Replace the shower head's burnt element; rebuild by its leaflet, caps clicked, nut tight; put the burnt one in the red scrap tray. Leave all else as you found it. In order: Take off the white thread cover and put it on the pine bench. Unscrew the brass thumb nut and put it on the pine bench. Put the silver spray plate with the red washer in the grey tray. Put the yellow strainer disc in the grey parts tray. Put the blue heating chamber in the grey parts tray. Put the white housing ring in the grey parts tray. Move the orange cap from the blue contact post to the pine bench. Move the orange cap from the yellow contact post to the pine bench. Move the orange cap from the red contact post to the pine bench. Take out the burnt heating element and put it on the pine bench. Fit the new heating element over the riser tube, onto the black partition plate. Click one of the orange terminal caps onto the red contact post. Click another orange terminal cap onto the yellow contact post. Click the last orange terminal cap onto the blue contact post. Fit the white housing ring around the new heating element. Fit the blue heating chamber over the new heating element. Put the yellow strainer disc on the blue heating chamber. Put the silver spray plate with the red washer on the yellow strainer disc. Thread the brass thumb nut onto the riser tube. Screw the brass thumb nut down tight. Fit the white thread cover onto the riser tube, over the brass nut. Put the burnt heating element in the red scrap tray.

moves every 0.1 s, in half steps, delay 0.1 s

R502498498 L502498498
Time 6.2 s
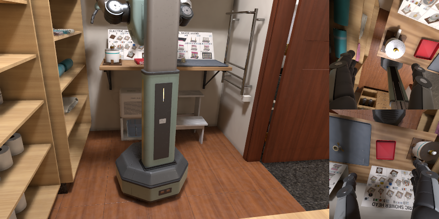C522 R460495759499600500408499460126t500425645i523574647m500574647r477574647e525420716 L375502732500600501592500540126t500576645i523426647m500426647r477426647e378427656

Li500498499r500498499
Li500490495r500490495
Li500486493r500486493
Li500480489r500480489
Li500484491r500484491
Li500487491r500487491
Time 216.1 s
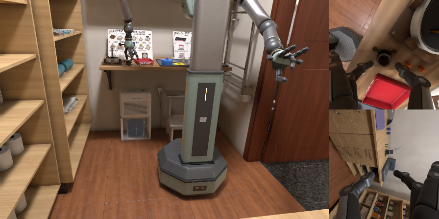C522 R628541471488530405510406469043t500469645i523602629m500530647r477602629e660502610 L430571729500600500435500576050t500535645i523400631m500467646r477399630e423452672

L597472546498450500500
L605480551498446500500
L606484553500446500500
L607484551500446500500
L605486549498446500500
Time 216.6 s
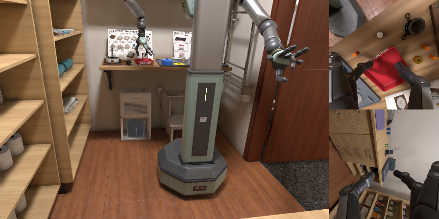C522 R629541471488530405510406469043t500469645i523602629m500530647r477602629e660502610 L458565741500600500407500537050t500535645i523400631m500467646r477397629e428453684

L607486549498446500500e549508578
L607488551500444500500
L608488553500444500500
L607492549498446500500
L611492549500444500500
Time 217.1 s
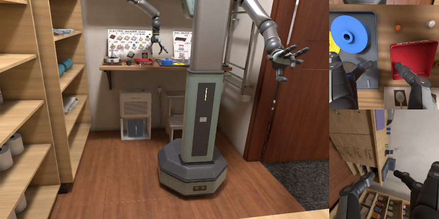C522 R629541471488530405510406469043t500469645i523602629m500530647r477602629e660502610 L487561755500600500401500485050t500535645i523400631m500467646r477397629e442457704

L607492551500444500500
L607492551500446500500e587512563
L607494551500446500500e592510557
L609494551500444500500e602498556
L609498549500444500500e607498549
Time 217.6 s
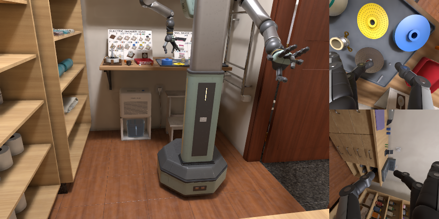C522 R629541471488530405510406469043t500469645i523602629m500530647r477602629e660502610 L517560769500600499422500437050t500535645i523400631m500467646r477397629e465462722

L607498551502446502500
L605504547500448500500
L598508544502450500500
L563520530502464500500
L531528514502482500500
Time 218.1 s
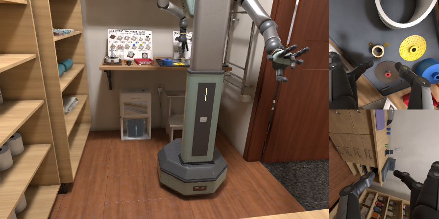C522 R629541471488530405510406469043t500469645i523602629m500530647r477602629e660502610 L545561782500600499461500408050t500535645i523400631m500467646r477397629e497464731

L507518505502492500500
hold
L498500500
hold
hold
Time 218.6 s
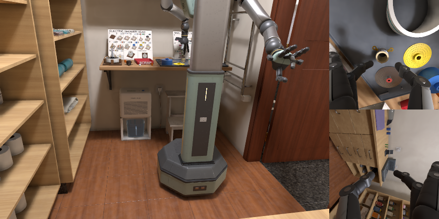C522 R629541471488530405510406469043t500469645i523602629m500530647r477602629e660502610 L548565783500600500467500406050t500535645i523400631m500467646r477397629e505467731

hold
hold
L494498497
hold
hold
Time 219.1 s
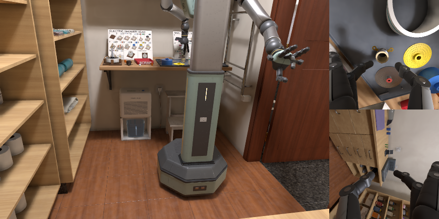C522 R629541471488530405510406469043t500469645i523602629m500530647r477602629e660502610 L547565783500600500467500406050t500535645i523400631m500467646r477397629e504467731

hold
L498514502500502500500
L498530504
L500536504
L500534504t500498500i500498498m500502500
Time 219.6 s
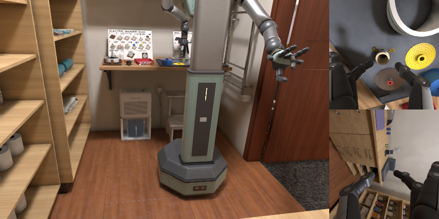C522 R629541471488530405510406469043t500469645i523602629m500530647r477602629e660502610 L547569784500600500466500406050t500535645i523400631m500467646r477397629e506469730

L500532502t500495500m500505500
L498528500
L498518498t500495500m500505500
Lt500495500m500505500
Lt500495500m500505500
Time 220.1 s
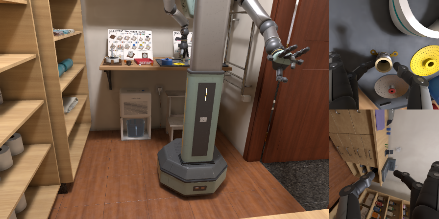C522 R629541471488530405510406469043t500469645i523602629m500530647r477602629e660502610 L547576784500600500466500406040t500530645i523400632m500472646r477397629e512473729

Lt500495500m500505500
Lt500495500m500499500
Lt500498500m500504499
Lt500494498i500499499m500511497r500503503
Lt500491497i500503502m500519494r500506505
Lt500489497i500506505m500519494r500506505
Lt500488496i500506505m500519494r500506505
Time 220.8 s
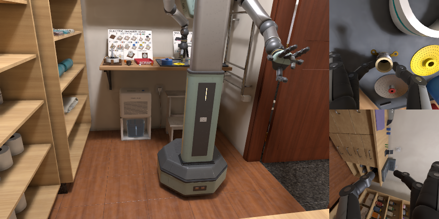C522 R629541471488530405510406469043t500469645i523602629m500530647r477602629e660502610 L547576784500600500466500406033t500526645i523402633m500476646r477399631e512473729

L498494498t500487496i500504503r500506505
L493474495500502500500i500504502m500519494r500506505
L479454493500506500500i500503502r500506504
L444448481500512498500i500503502r500504503e404464509
L411450469500518498500i500505503r500503502
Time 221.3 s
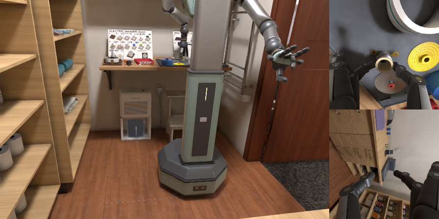C522 R629541471488530405510406469043t500469645i523602629m500530647r477602629e660502610 L545571784500600500464500407032t500526645i523411639m500476646r477409638e506471730

L390454463498522500500i500504502r500504502
L386458460498522500500r500502501
L386462460500522500500i500503501r500502501
L386466460500522500500i500504502r500504502
L388466460498522500500e403466452
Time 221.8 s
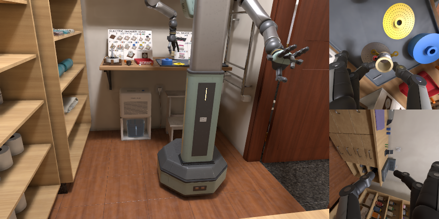C522 R629541471488530405510406469043t500469645i523602629m500530647r477602629e660502610 L517559775500600501446501416032t500526645i523415642m500476646r477413641e471462725

L384468460498524500500i500505502e410466447
L386470460498522500500t500487496r500504502e418468444
L384470460498522500500
L386470462500522500500
L384470462500522500500
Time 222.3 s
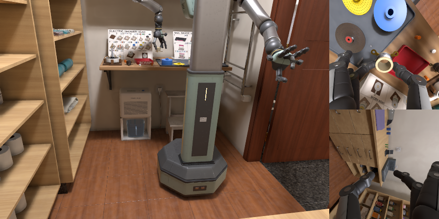C522 R628541471488530405510406469043t500469645i523602629m500530647r477602629e660503610 L485551764500600500429500429032t500526645i523422645m500476646r477419644e446453710

L384474460500522500500i500501500r500502501
L386474462500522500500e451474434
L388474462500522500500
L386474462500522502500
L386476460498522502500
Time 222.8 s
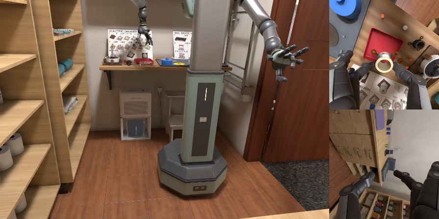C522 R628541471488530405510406469043t500469645i523602629m500530647r477602629e660502610 L453544754501600501416501446032t500526645i523423645m500476646r477421645e430447690

L386476462500522502500
L386478462500522500500
L386478462500522500500
L386480462500522502500
L386482462500522502500e495490475
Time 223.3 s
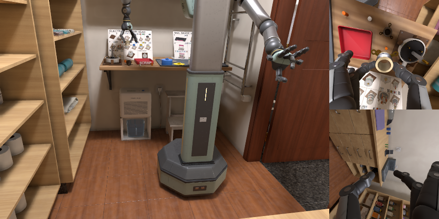C522 R628541471488530405510406469043t500469645i523602629m500530647r477602629e660502610 L421538744501600500406501465032t500526645i523423645m500476646r477421645e423444675

L389486465500522502500e497488490
L399494468500520502500
L436516478500514502500
L473538491
L494546499500502502500
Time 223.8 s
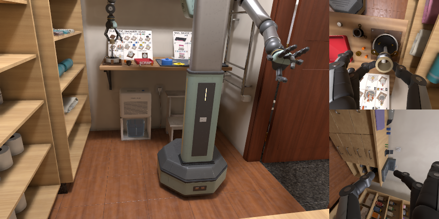C522 R628541471488530405510406469043t500469645i523602629m500530647r477602629e660502610 L393537735501600500402501482032t500526645i523423645m500476646r477421645e423443672

L502548500
L504552500
L504550500
L502548498
L502544500
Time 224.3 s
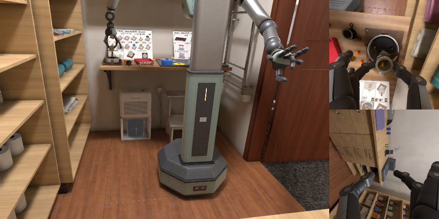C522 R628541471488530405510406469043t500469645i523602629m500530647r477602629e660502610 L392551735500600499401500483032t500526645i523423645m500476646r477421645e424449676

L502526500
hold
hold
hold
hold
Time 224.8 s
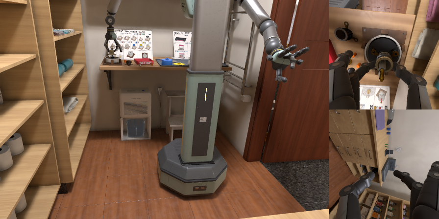C522 R628541471488530405510406469043t500469645i523602629m500530647r477602629e660502610 L392558735500600500401500483032t500526645i523423645m500476646r477421645e425452677

hold
L506498503
hold
hold
hold
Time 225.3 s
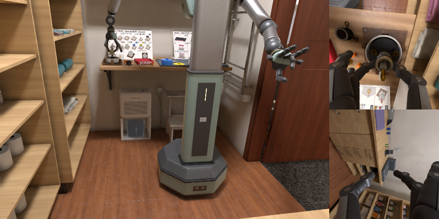C522 R628541471488530405510406469043t500469645i523602629m500530647r477602629e660502610 L392558735500600500401500483032t500526645i523423645m500476646r477421645e425452677

L504502500500498500500
L506508501
L506514501500498500500
L504516500
L502516500
L502518500t500490497m500515495
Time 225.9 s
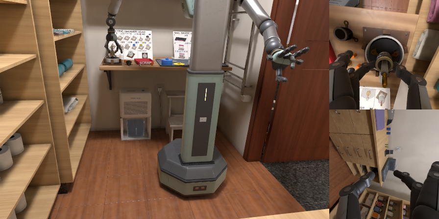C522 R628541471488530405510406469043t500469645i523602629m500530647r477602629e660502610 L393561735500600500402500482032t500526645i523423645m500476646r477421645e425454678

L502518500t500497499m500505499
L502516500t500501500m500499500
L502510498
Lt500501500
Lt500501500m500499500
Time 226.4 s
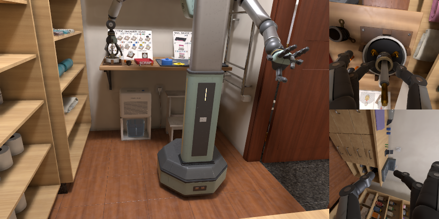C522 R628541471488530405510406469043t500469645i523602629m500530647r477602629e660502610 L393565735500600500402500482035t500527645i523423645m500474647r477421645e426456680

Lt500503500i500497499m500497500r500497499
Lt500507500i500490495m500492500r500490495
Lt500509500i500486493m500493500r500487492
Lt500506500i500483490r500489493
Lt500502500i500485490r500487490
L500494500i500489492r500490492
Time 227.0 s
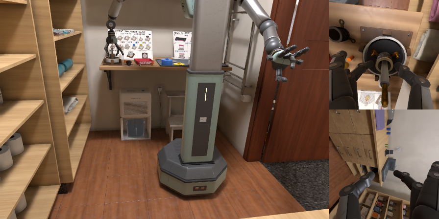C522 R628541471488530405510406469043t500469645i523602629m500530647r477602629e660502610 L393565735500600500402500482050t500535645i523410638m500467647r477410639e426456680

L500472502i500493494r500491493
L502450502
L502438500i500498498
L502436498
L502436500e494468485
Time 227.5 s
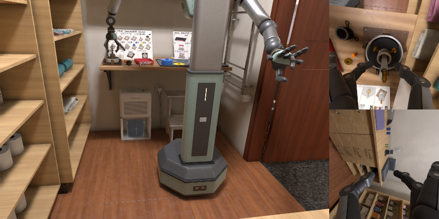C522 R628541471488530405510406469043t500469645i523602629m500530647r477602629e660502610 L393556735500600500402500482050t500535645i523399630m500467647r477398629e424452677

L505440505500498500500t500499500m500502500
L514446516500484500500t500495500m500505500
L531460530498466500500t500492500m500509500
L556488555498442500500t500489500m500511500
L574520573498422500500t500497500m500505499
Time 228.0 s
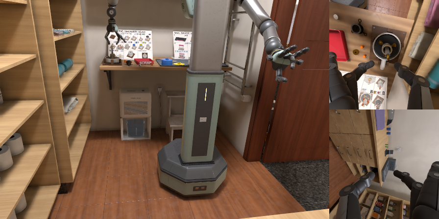C522 R628541471488530405510406469043t500469645i523602629m500530647r477602629e660502610 L396542738500600500405500469043t500532645i523398629m500471647r477398629e423446675

L575552577500410500500m500501500
L565576566500408500500t500499500i500499500m500502500
L547594544500410500500m500501500
L531604528500416500500t500493499i500502502m500509498r500501501
L515586512502440500500t500499500i500501500m500501500r500500499e528548532
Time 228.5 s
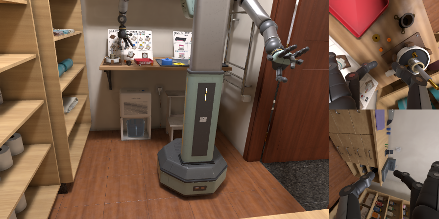C522 R629541471488530405510406469043t500469645i523602629m500530647r477602629e660502610 L414557756500600499458500409032t500527645i523397629m500477646r477398629e432456691

L506560503502466500500t500497500m500501500e518532516
L502528500502484500500t500496499i500500501m500505499r500501500
Lt500500501i500498499m500499501r500498498
L500496498t500498499i500499500m500503499
Lt500501501m500497501
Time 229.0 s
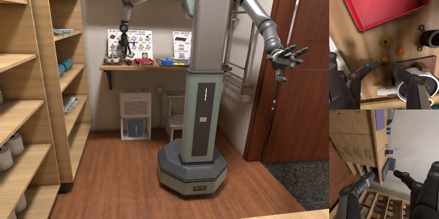C522 R628541471488530405510406469043t500469645i523602629m500530647r477602629e660502610 L416572757501600500488500401022t500522644i523398629m500482646r477402633e437465696

hold
Lm500497501
Lr500496496
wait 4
L502514500500500502500
L502532500t500497500m500502500r500496497
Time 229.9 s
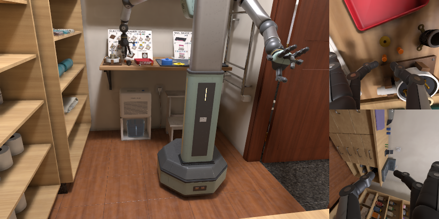C522 R628541471488530405510406469043t500469645i523602629m500530647r477602629e660502610 L415572757501600500488500401026t500523645i523398629m500479647r477401632e437465696

L502536500t500494500m500505500
L504532500
L502518500t500494500m500505500
Lt500494500m500505500
Lt500494500m500505500
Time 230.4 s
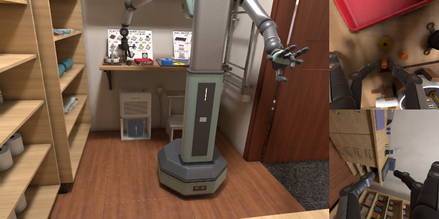C522 R628541471488530405510406469043t500469645i523602629m500530647r477602629e660502610 L416580757500600500488500401017t500518645i523398629m500484647r477398629e441470699

Lt500494500m500505500
Lt500498499m500502499
Lt500496498i500501501m500508497r500502502
Lt500493496i500504504m500513494r500505505
Lt500492496i500508506m500514494r500506505
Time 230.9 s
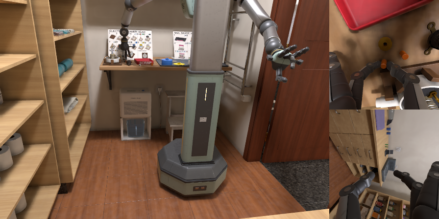C522 R628541471488530405510406469043t500469645i523602629m500530647r477602629e660502610 L415580757500600500488500401010t500514645i523398630m500486647r477398629e441470699

Lt500491496i500508506m500514494r500507505
Li500506505r500506505
L502494498500498500500t500492497i500507504r500507505
L502476498500492500500i500507504r500507504
L496456498500480500500i500507504r500506504
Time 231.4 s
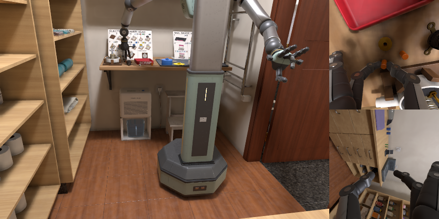C522 R628541471488530405510406469043t500469645i523602629m500530647r477602629e660502610 L416580757500600500489500401008t500513645i523407637m500488646r477406637e441470698

L485446490500452500500i500507504r500507504
L472440481498426500500i500507504r500507504
L461446471498416500500i500507504
L453454468500414502500i500506503r500505502
L450460466500412500500
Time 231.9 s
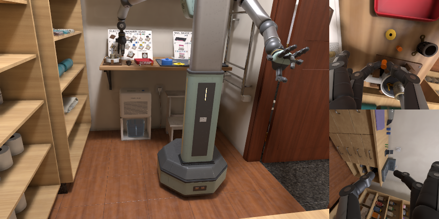C522 R628541471488530405510406469043t500469645i523602629m500530647r477602629e660502610 L409566753500600500539500408008t500513645i523418643m500488646r477417643e434464692

L446464465500410500500r500504502e486488480
L444472463498412500500e493490487
L448482466498418500500e497492494
L464502478500442500500e502504500
L483518488500472502500
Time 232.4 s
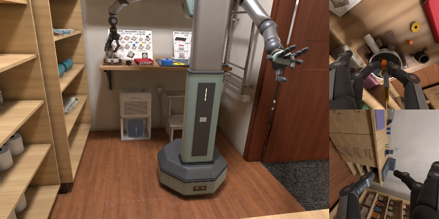C522 R628541471488530405510406469043t500469645i523602629m500530647r477602629e660502610 L394558744501600499594499467008t500513645i523422645m500488646r477422645e430461686

L496518496500490502500
hold
L500498500500500500500
hold
hold
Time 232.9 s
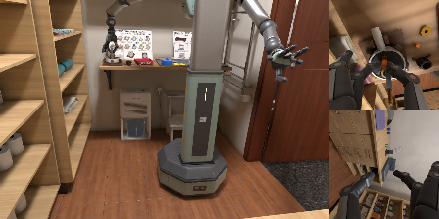C522 R628541471488530405510406469043t500469645i523602629m500530647r477602629e660502610 L392561742500600500598500479008t500513645i523422645m500488646r477422645e431463687

hold
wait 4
L504504498
L504512498500498500500
L504516500
L502514500
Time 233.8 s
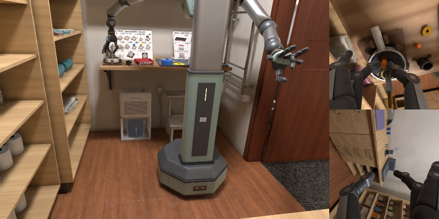C522 R628541471488530405510406469043t500469645i523602629m500530647r477602629e660502610 L392563742500600499598500480008t500513645i523422645m500488646r477422645e432464688

L502508500
L502502500
hold
hold
L502504500t500489496m500518492
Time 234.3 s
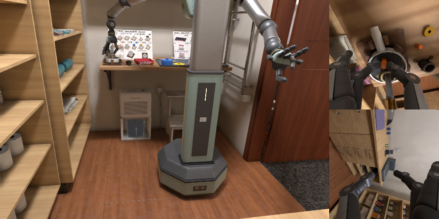C522 R628541471488530405510406469043t500469645i523602629m500530647r477602629e660502610 L392565742500600500598500480008t500513645i523422645m500487646r477422645e433465689

L502510500t500491497m500515494
Lt500497499m500505498
Lt500501500m500499500
hold
L502498498t500501500m500499500
Lt500501500
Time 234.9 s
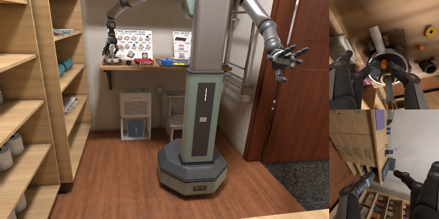C522 R628541471488530405510406469043t500469645i523602629m500530647r477602629e660502610 L392566742500600500598500480011t500514645i523422645m500486647r477422645e433466690

Lt500503500m500497500
Lt500505499m500496499
Li500498499m500497500r500498499
Lt500503500i500487493r500487493
Li500484491r500486492
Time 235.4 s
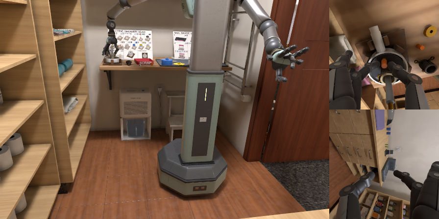C522 R628541471488530405510406469043t500469645i523602629m500530647r477602629e660502610 L392566742500600500598500480018t500518644i523422645m500483646r477422645e433466690

L502492500i500484490r500486492
L502486500t500499500i500485489m500502500r500484488
L502478500t500495500m500505500
L500474498m500505500
L500480498m500505500
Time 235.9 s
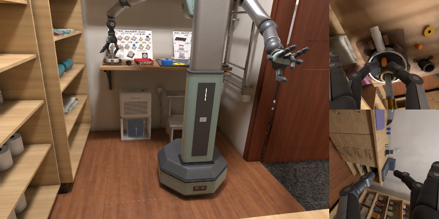C522 R628541471488530405510406469043t500469645i523602629m500530647r477602629e660502610 L392564742500600499598500480018t500519645i523400631m500483647r477401633e432465688

Lt500495500m500505500
L502498500t500495500m500505500
L502504500m500505500
L502510500t500495500m500505500
L502514500t500495500m500505500
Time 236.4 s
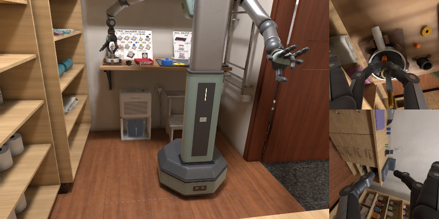C522 R628541471488530405510406469043t500469645i523602629m500530647r477602629e660502610 L392562742500600500598500480004t500512645i523398629m500491647r477400632e432464688

L502516500
L504518498t500498499m500503499
L504520498t500493497i500502501m500511495r500499499
Lt500489494i500505504m500518491r500503502
Lt500488494i500506505m500521490r500506505
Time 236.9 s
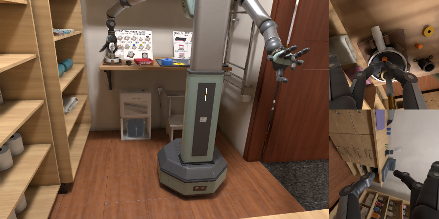C522 R629542471488530405510406469043t500469645i523602629m500530647r477602629e660502610 L392564742500600500598500480000t500509645i523398630m500492646r477400632e433465689

Li500506505r500507505
L504516500t500488495i500506505m500522490r500505503
L504506500i500506505m500523489r500504502
L504498500i500505504r500503502
L504494500t500493496i500501500m500515492r500498499
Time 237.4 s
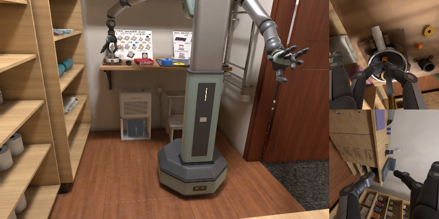C522 R629542471488530405510406469043t500469645i523602629m500530647r477602629e660502610 L391564742500600500598500480000t500508644i523406637m500493646r477410639e433465689

L504492500t500504499i500496496m500500498r500491494
Lt500511501i500491493m500489500r500489492
L506492501t500512501i500489491m500487501
L504496498i500491493r500494495
L502504498i500493494m500494501
